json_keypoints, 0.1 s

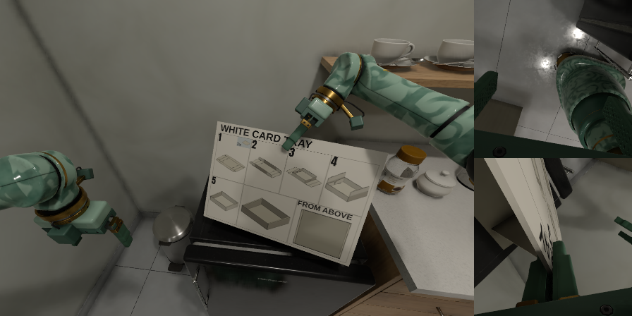R 533 -84 342, -30 56 -77, -84 23 50, 3. L 306 338 208, 0 1 -100, 8 -100 -1, 110. Base. Head 6 40. Camera 137 8 623, 76 7 -65, 10 -100 0
{"right": {"points": [569.2, -152.0, 434.4, 542.3, -87.1, 336.4, 523.3, -81.9, 347.7]}, "left": {"points": [305.6, 337.0, 327.9, 311.2, 272.9, 207.5, 300.9, 402.5, 208.2]}, "base": [0.0, 0.0, 0.000], "head": [0.098, 0.701]}

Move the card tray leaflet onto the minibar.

{"right": {"points": [587.4, -148.0, 427.2, 559.7, -82.7, 329.8, 542.5, -78.0, 340.0]}, "left": {"points": [305.4, 337.1, 327.7, 311.0, 272.9, 207.4, 300.8, 402.5, 208.0]}}
